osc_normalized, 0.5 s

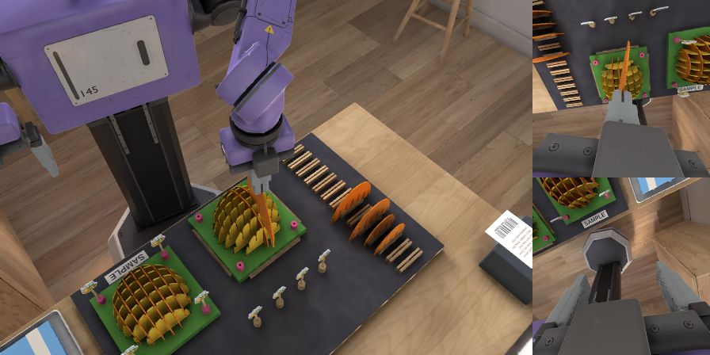R 340 -200 302, 0 0 -100, 0 -100 0, 94. L 491 134 267, 1 0 -100, -11 -99 0, 1. Base. Camera 847 -24 847, -51 24 -82, 44 90 -1

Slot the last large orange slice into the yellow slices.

[0.000, 0.000, 0.000, 0.000, 0.000, 0.000, -1.00, -0.285, -0.098, -0.142, 0.000, 0.000, 0.441, 1.00, 0.000, 0.000, 0.000]
